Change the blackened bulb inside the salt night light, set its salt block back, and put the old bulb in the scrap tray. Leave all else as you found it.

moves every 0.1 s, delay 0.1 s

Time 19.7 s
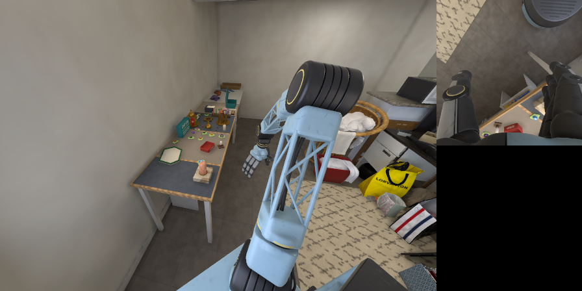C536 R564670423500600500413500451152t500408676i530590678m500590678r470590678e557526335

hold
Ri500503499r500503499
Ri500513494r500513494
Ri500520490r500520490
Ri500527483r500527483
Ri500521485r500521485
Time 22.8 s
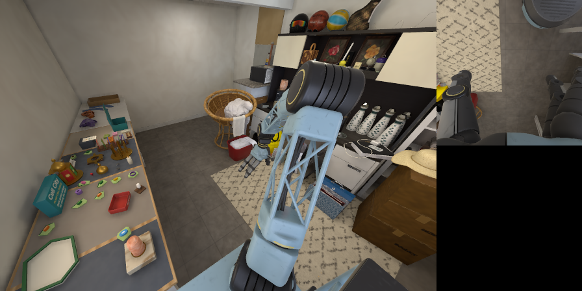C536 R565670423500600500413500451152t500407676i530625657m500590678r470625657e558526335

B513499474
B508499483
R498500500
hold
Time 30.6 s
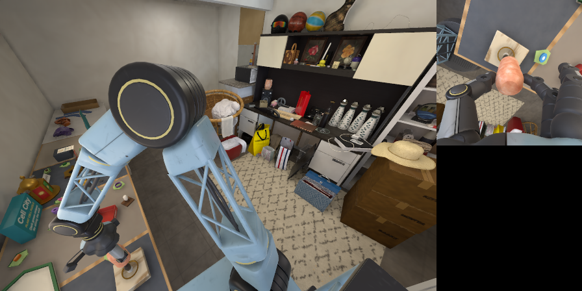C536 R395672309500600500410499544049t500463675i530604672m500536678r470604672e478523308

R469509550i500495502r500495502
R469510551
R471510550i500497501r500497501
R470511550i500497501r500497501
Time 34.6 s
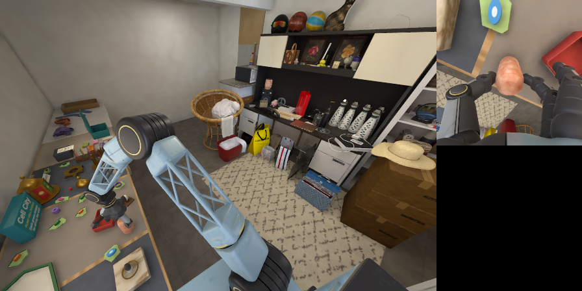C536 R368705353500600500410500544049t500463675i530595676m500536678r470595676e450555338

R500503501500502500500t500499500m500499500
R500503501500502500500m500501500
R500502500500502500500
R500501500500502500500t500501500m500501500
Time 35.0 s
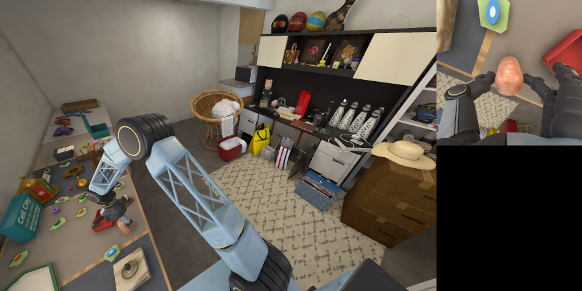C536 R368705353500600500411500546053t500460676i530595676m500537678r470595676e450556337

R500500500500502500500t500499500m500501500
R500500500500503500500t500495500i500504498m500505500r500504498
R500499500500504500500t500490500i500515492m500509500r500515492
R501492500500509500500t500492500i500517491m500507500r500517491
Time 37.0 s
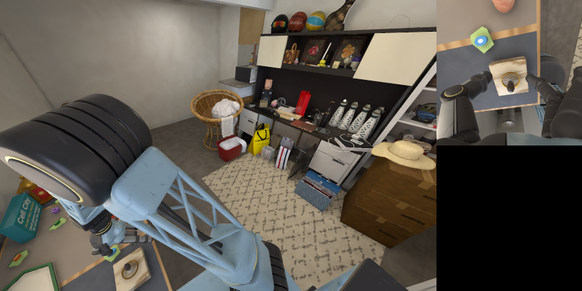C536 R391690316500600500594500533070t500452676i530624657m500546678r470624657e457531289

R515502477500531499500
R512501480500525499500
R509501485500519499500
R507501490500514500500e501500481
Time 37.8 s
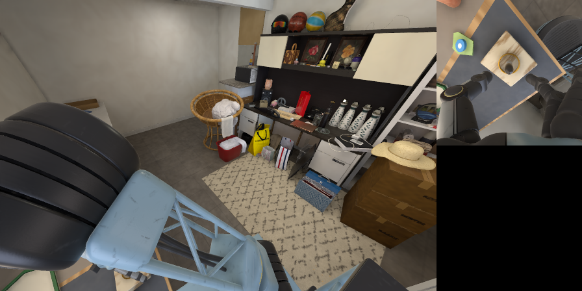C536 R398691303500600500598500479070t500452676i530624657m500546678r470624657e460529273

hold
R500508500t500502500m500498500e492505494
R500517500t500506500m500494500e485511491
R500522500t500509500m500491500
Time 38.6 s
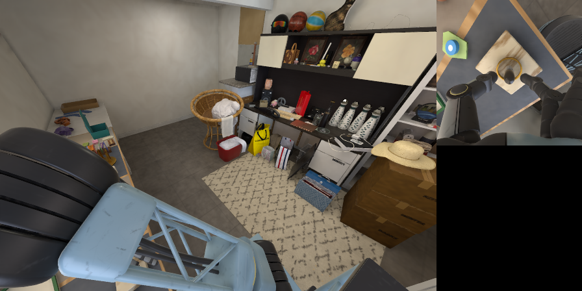C536 R398702304500600500598500479044t500465676i530624657m500533678r470624657e452535272

Rt500501500i500501500m500499500r500501500
Rt500504500m500497501
Rt500504499i500499500m500495499r500499500
Rt500514496i500496503m500479493r500496503
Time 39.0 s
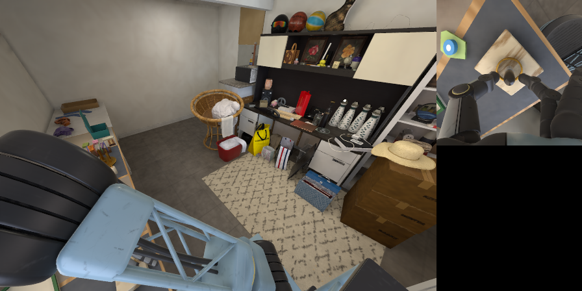C536 R398703303500600500598500479038t500468676i530624657m500529678r470624657e451536272

Rt500501500i500501499m500500501r500501499
Rt500501502m500505503
Rt500502502
Rt500507501
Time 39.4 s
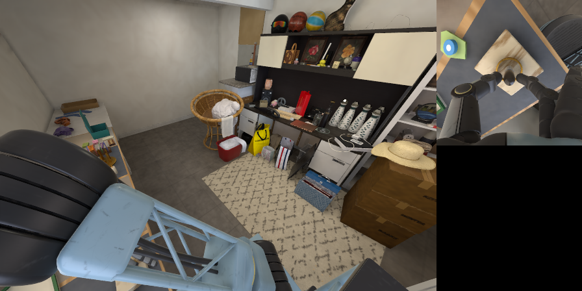C536 R398703303500600500598500479029t500473675i530621661m500526678r470621661e451536272

Rt500510500m500501500
Rt500503499m500492498
Rt500511495i500499500m500477492r500499500
Rt500519490i500496503m500466485r500496503
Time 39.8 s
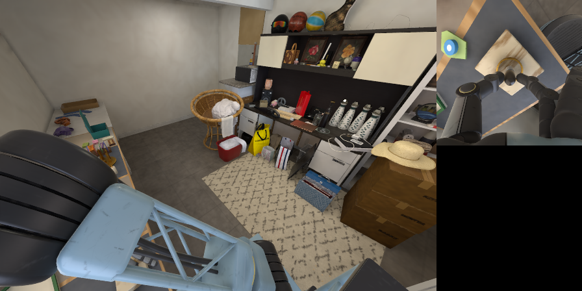C536 R398703303500600500598500479021t500478676i530621660m500523677r470621660e451536272

Rt500522489i500493505m500466483r500493505
Rt500524489i500494504m500466483r500494504
R500499501500495500500i500497502r500497502
R500499501500484500500i500499500r500499500
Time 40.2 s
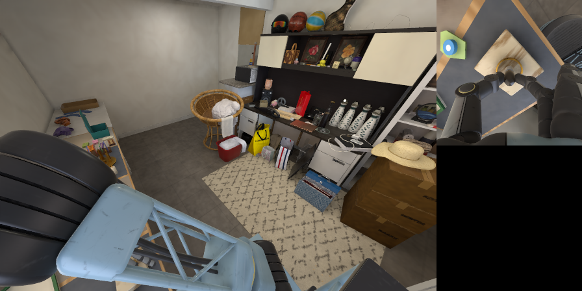C536 R398703303500600500598500480017t500479675i530608670m500520676r470608670e451536272

R501499500500470500500
R501499500500457500500
R501499500500448500500
R501499501499445500500
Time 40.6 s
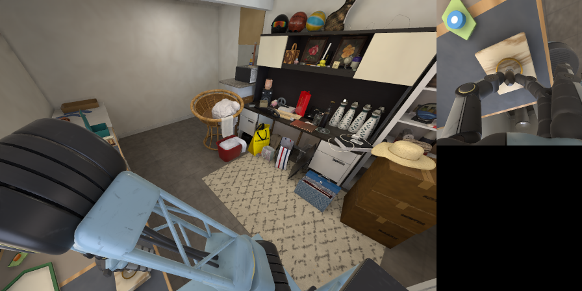C536 R398703303500600500595500531017t500479675i530603674m500520676r470603674e452535277

R501499501499445500500
R501499501499445501500
R501499501500445501500
R500499501500445500500
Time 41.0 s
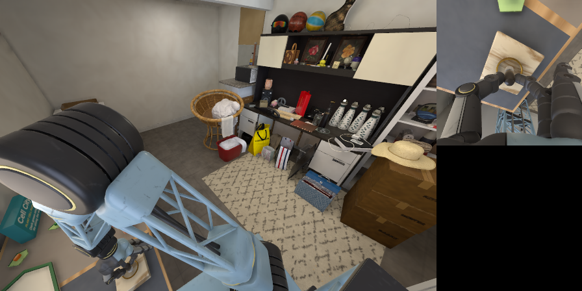C536 R398703303500600500540500592017t500479675i530602674m500520676r470602674e454534288

R500499501499445500500
R500499501499445500500e506501531
R500499501499445500500
R500499501499445500500
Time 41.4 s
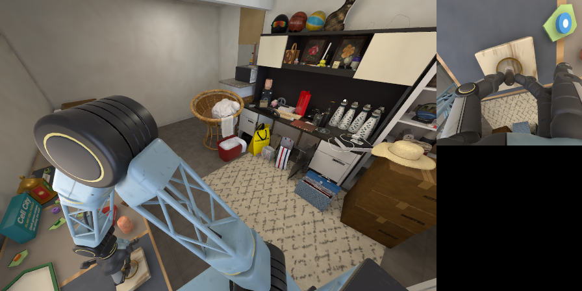C536 R398703303500600500459500591017t500479675i530602674m500520676r470602674e456534299

R500499501499445500500
R500499500499445500500
R500499500499445500500
R500499500500446500500
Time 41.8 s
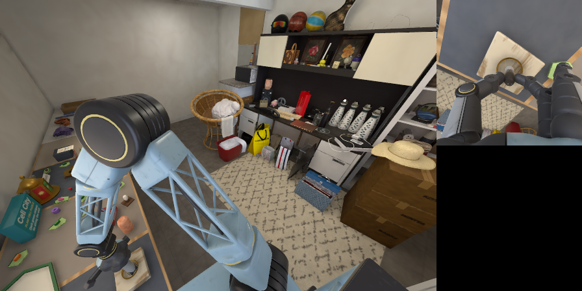C536 R398702303500600500405500530017t500479675i530602674m500520676r470602674e458535310

R500499500500448500500
R500499500499448500500
R500499500499448500500e506510532
R500499500499449500500
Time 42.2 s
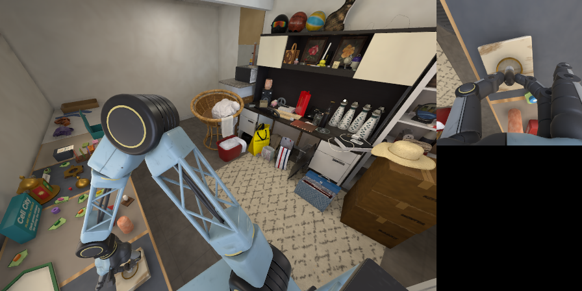C536 R398702303500600500412500452017t500479675i530602674m500520676r470602674e460537321

R500499500500450500500
R500499500500451500500
R500499500500452500500
R500499499500452500500
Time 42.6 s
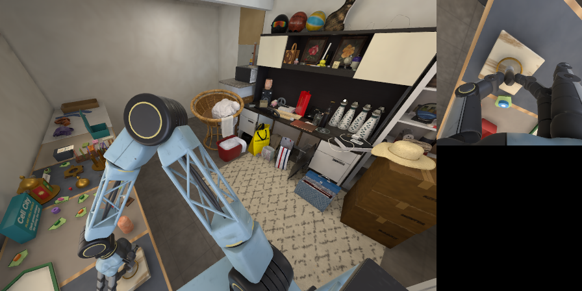C536 R398702304500600500469500405017t500479675i530602674m500520676r470602674e463542333

R500499499500452500500
R500499500500453500500
R501499500499454500500e505517528
R501499499500454500500
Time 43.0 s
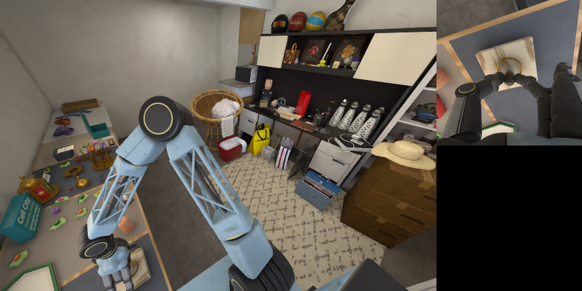C536 R398702304500600500540500408017t500479675i530602674m500520676r470602674e465548344

R501499499500455500500
R501499499500456500500
R501499500500457500500e505518522
R501499500500460500500
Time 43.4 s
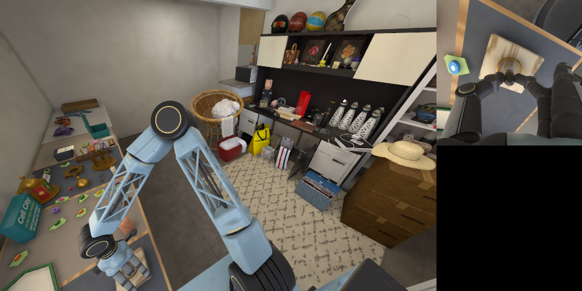C536 R398702303500600500589500454017t500479675i530602674m500520676r470602674e467555354

R501499500499467500500
R501499500500476500500
R501499500500485500500
hold
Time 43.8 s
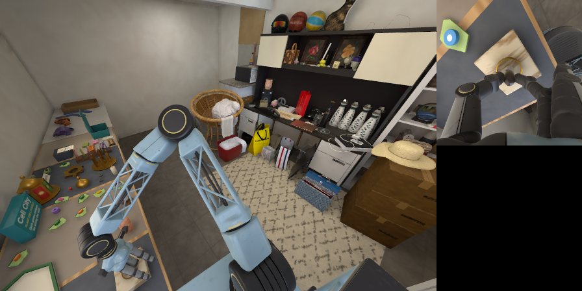C536 R398702303500600500600500497017t500479675i530602674m500520676r470602674e468561361

hold
hold
R500500500500500500500
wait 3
R501499500500501500500t500515494i500504498m500477491r500504498
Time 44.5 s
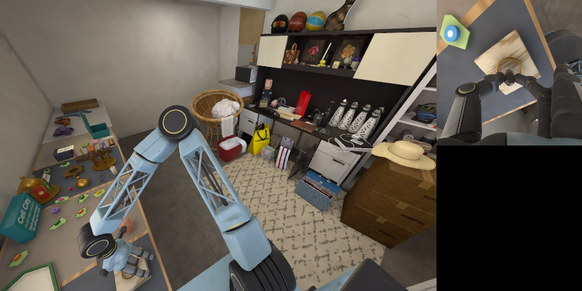C536 R398702303500600500600500501017t500479675i530602674m500520676r470602674e468562362

R501499500500502500500t500504499i500501499m500494499r500501499
R501499500500503500500t500499500i500499500m500501500r500499500
R501499500500503500500
R500500500500502500500t500500499i500500501r500500501
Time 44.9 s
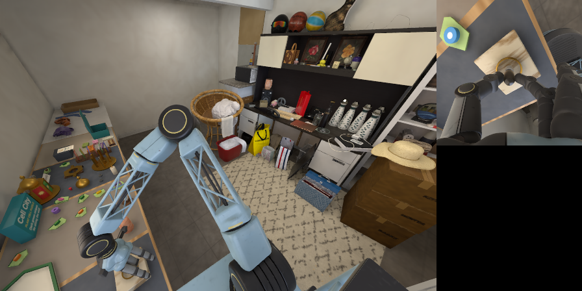C536 R398702303500600500600500497021t500477676i530602674m500521677r470602674e468561361

R500500500500504500500t500500499i500501500m500500499r500501500
R500500500500514500500t500496500i500505498m500504500r500505498
R501499500500525500500t500495500m500504500
R501499500500535500500t500496500
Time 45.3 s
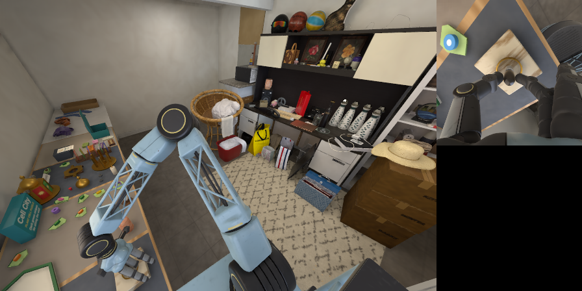C536 R398702303500600500598500482025t500475675i530605672m500524677r470605672e468560360

R500499500501541500500t500498500i500509494r500509494e497485483
R500500500501544500500i500507495m500501501r500507495
R500500501500545500500t500499500i500513490r500513490
R500500500500545500500t500499501i500508494m500501501r500508494
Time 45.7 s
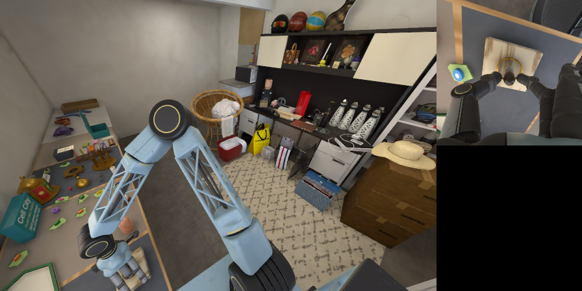C536 R398702303500600500569500428031t500472675i530610669m500526677r470610669e466553352

R500500500500546500500i500508494r500508494
R500499500500547500500
R501499500500547499500i500505496r500505496
R501500500500547499500i500505495r500505495
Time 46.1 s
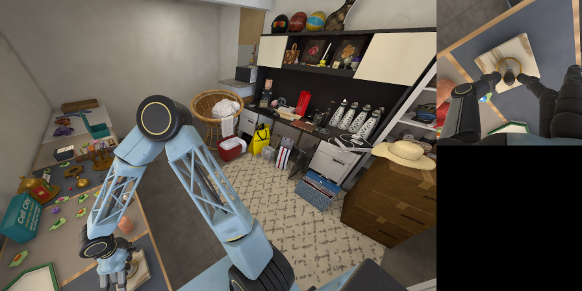C536 R398702304500600500506500400032t500471676i530618663m500527678r470618663e465546342

R500500500500548500500i500505495r500505495e496489477
R500499500501549500500i500505496r500505496
R500499500501549500500i500505496r500505496
R500500500500550500500
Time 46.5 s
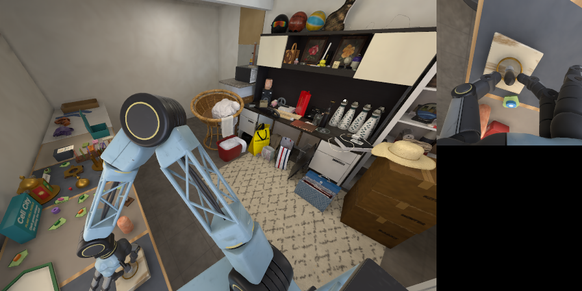C536 R398702303500600500437500422032t500471676i530620661m500527678r470620661e462541331

R501500500500551500500i500503497r500503497
R501499500500552500500
R500499499500552500500
R500500500500553499500i500501499r500501499
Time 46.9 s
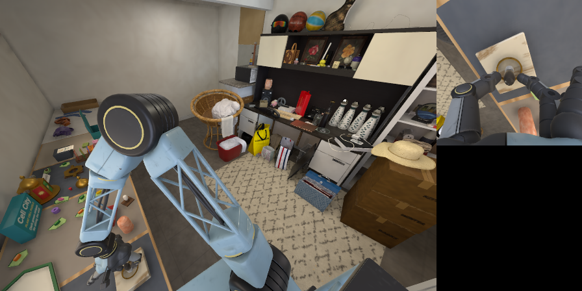C536 R398702303500600500401500490032t500471676i530624658m500527678r470624658e460537319

R500500501501554499500
R500500500501554500500e496496476
R500500499501554500500
R501499501500554500500
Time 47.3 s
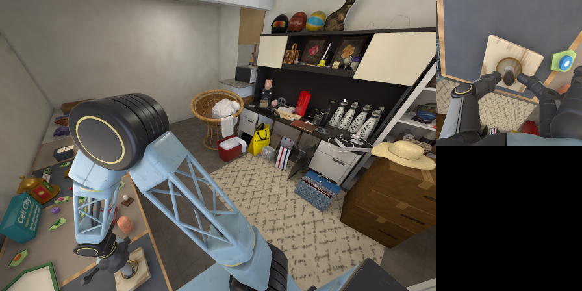C536 R398702304500600500425500566032t500471676i530625657m500527678r470624657e458534308

R500499500501554500500
R500500500501554500500
R500500500501554500500
R500500500500554500500
